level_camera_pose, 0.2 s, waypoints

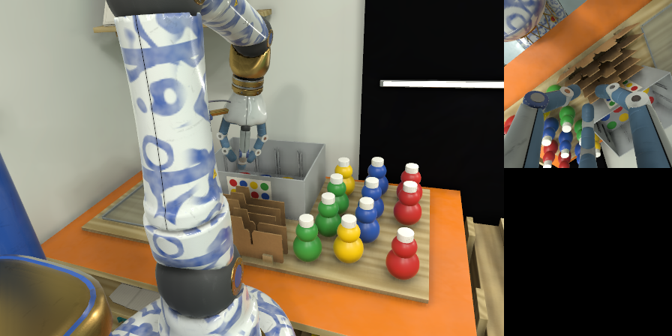R -55 343 724, -18 98 8, -5 -9 100, 24, tips 0 -20 147, 17 10 147, -17 10 147. Base. Camera 617, -4 45 89, 100 9 0
R486586431482598508495491600024t500500500i500500500m500500500 B500500500

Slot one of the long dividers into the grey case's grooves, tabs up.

R480608433476596510531498595024t500499500
